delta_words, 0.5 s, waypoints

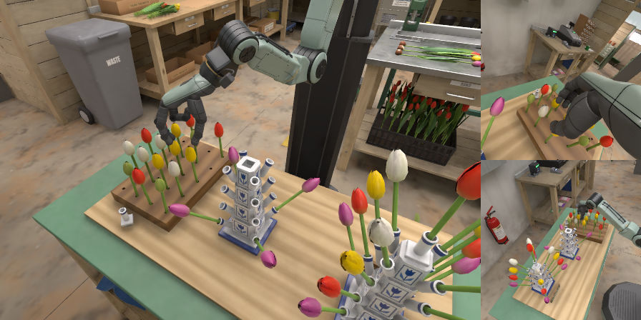R -153 390 538, -10 98 -18, -99 -9 7, 42, tips 19 26 149, 31 87 150, 9 87 150, -13 49 80. Camera 1431, -1 66 76, 100 2 0

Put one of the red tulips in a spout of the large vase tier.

R left 111 down 24 near 61 tipaway 10 ccw 18 tipleft 6 open 1t500500500i500500500m500500499r500500500
